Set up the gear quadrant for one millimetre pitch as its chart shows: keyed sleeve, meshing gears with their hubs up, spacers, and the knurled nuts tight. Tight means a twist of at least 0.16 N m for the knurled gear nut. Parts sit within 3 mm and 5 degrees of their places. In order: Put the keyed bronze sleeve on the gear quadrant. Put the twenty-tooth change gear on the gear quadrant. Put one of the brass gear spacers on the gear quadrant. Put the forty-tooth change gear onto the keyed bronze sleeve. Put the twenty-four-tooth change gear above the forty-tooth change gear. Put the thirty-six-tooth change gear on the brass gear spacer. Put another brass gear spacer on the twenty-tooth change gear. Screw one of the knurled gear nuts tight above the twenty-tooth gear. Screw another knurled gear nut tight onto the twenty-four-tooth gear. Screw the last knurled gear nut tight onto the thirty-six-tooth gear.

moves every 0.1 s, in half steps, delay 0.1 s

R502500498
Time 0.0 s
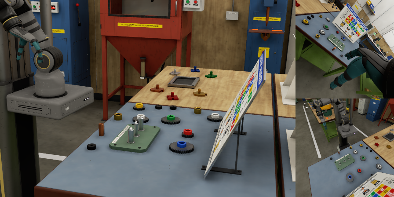C517 R397575607500600500592500460081t513490603i518589604m503590605e366534693

B502497501
B507490504
B513479507
B520469510
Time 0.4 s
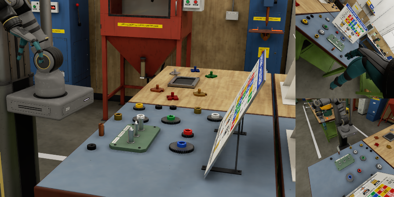C517 R399575604500600499592500460081t513490603i518589604m503590605e366534690

B526461513
B530455516
B533450518
B535447518
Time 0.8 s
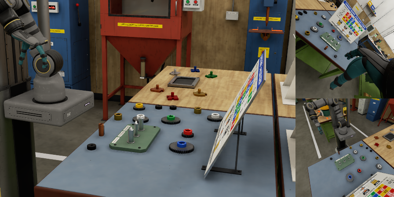C517 R407575584500600500593500464081t513490603i518589604m503590605e370534671

B535446518
B534448518
B532452517
B528458515
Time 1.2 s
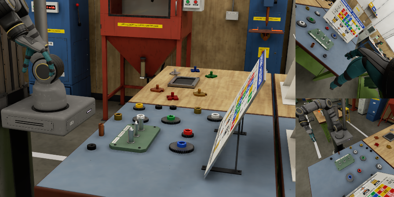C517 R418575558500600500595500470081t513490603i518589604m503590605e377534643

B523466512
B516475509
B510484505
hold
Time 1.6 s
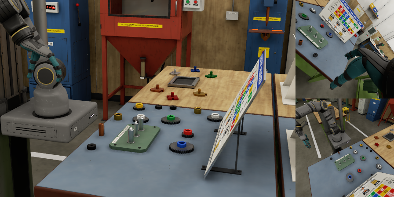C517 R425575543500600500596500473081t513490603i518589604m503590605e382534625

hold
hold
hold
R502500498
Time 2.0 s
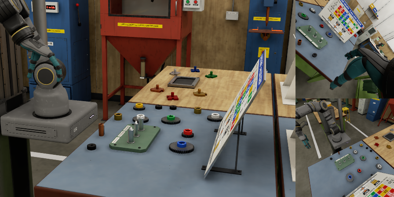C517 R425575543500600500596500473081t513490603i518589604m503590605e383534623

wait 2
R502502498
R502508498e500508500
R502520498e500520500
R502536500e500536500
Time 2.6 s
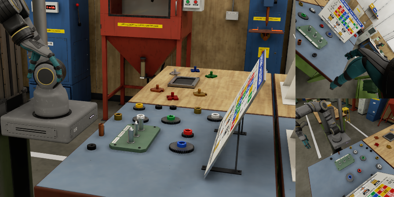C517 R425576543500600500596500473081t513490603i518589604m503590605e382534623

R502550500e500548500
R502564500e498556500
R502566498e498558500
R502564498e498558500
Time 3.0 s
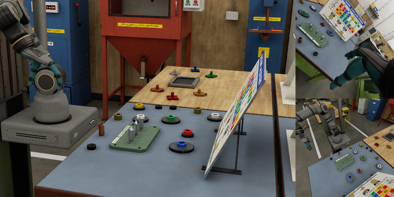C517 R425583543500600500596500473081t513490603i518589604m503590605e382540624

R502560498e500556500
R502554500e500556500
R502554500e500556500
R502554500e500556500
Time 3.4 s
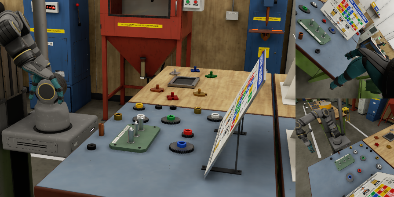C517 R425593543500600500596500473081t513490603i518589604m503590605e382549623

R502556498e500556500
R502554498e500556500
R502556498e500556500
R502556498e500556500
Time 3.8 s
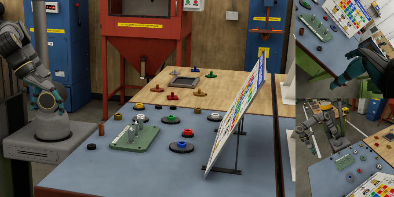C517 R425602543500600500596500473081t513490603i518589604m503590605e382558623

R502556500e500556500
R502554500e500556500
R500550500e502556500
R500540498e502554500
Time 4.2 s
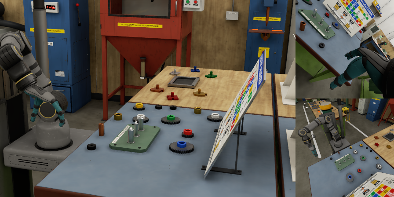C517 R426611543500600500596500473081t513490603i518589604m503590605e382567623

R502526498e502538500
hold
hold
hold
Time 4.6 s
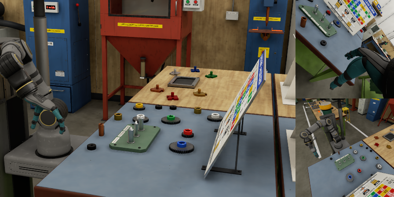C517 R425616543500600500596500473081t513490603i518589604m503590605e382574623

hold
hold
Ri501500500
Rm501500500
Ri502500500m502500500
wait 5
R502498500
R504492501498500502500
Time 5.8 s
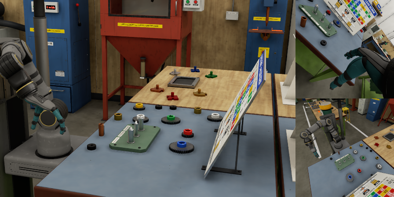C517 R426616543500600500596500473081t513490603i520589604m505590605e382574623

R510482500495500503500
R516470501491498506500e518490512
R526460503486498508500e529486518
R537450507482496511500e539484521
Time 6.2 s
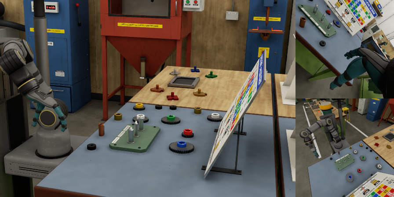C517 R427613543498600497596501473081t513490603i520589604m505590605e383574624

R549446509481494513500e547484523
R563444510481492517500e555482520
R577450512480490519500e562482516
R589460512482488519500e569484511
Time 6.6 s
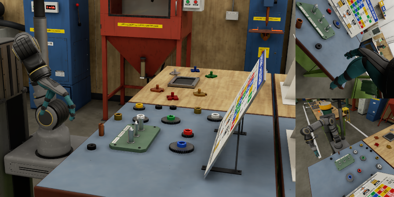C517 R434604544491599486597505476081t513490603i520589604m505590605e390571628

R601474513486486520500e575486502
R610490512492484519500e577488492
R616508509497482518500e575492479
R618524510501480514500e571496470
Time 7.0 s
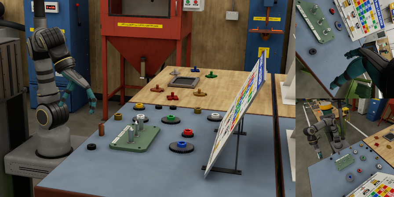C517 R450599546482596477597515483081t513490603i520589604m505590605e402569629

R618536510508480512500
R612544509513478506500
R606548509516478501500
R595546512519480495500e533512443
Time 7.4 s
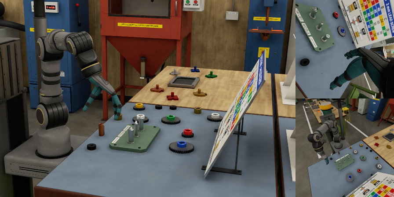C517 R468605548478595479598521494081t513490603i520589604m505590605e413568623

R585540512520482491500e519512442
R573530512523482486500e507514438
R565518510522484482500e499514441
R553504510520486479500e493514450
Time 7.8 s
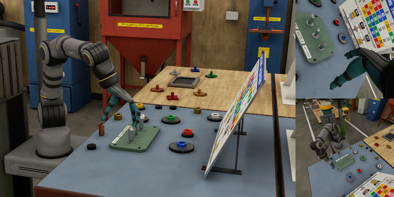C517 R481611550483598488598518506081t513490603i520589604m505590605e417570614

R543496510518488479500e490512457
R531490508516490481500e486510465
R523488506512492482500e487510473
R516488503509496485500e488508479
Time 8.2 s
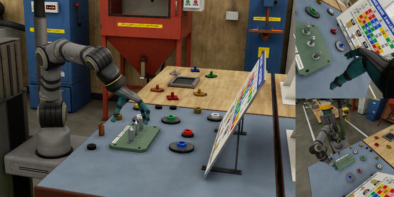C517 R488611552494600497599506514081t513490603i520589604m505590605e416572607

R512490502
R506492501503498494500
hold
hold
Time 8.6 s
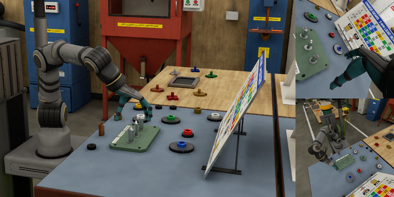C517 R490610552500600500599500516081t513490603i520589604m505590605e415573604

hold
R485502516t500502501i500495501m500498500
R467504537500502500500t500507501i500490501m500492500
R444508563500508500500t500512501i500486501m500488500
R428512582500516500500t500512501i500488500m500488500
